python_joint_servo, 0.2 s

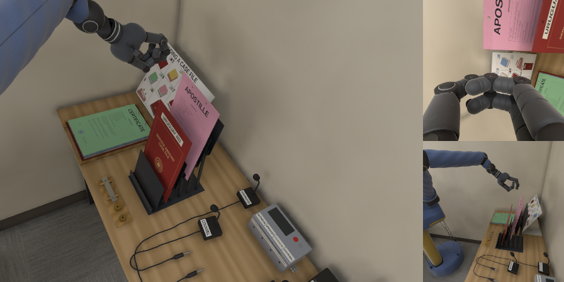R joints 16 131 -16 109 -64 -9 -17, 575 -885 453, 41 -64 -65, -35 55 -76, 0, tips 0 -18 167, 15 -26 119, -15 -25 119. Torso joints 576. Base. Camera -248 -946 1014, 67 -13 -73, -1 -98 18
arm.servo_j([0.280, 2.284, -0.274, 1.905, -1.110, -0.162, -0.291])
arm.gripper.move(0.000)
arm.move_thumb(0.000, -0.018, 0.167)
arm.move_index(0.015, -0.026, 0.119)
arm.move_middle(-0.015, -0.025, 0.119)
torso.move(0.576)
base.move(0.000, 0.000, 0.000)

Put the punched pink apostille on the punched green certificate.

arm.servo_j([0.421, 2.283, -0.413, 1.939, -1.059, -0.251, -0.359])
arm.move_thumb(0.000, -0.018, 0.166)
arm.move_middle(-0.015, -0.026, 0.119)
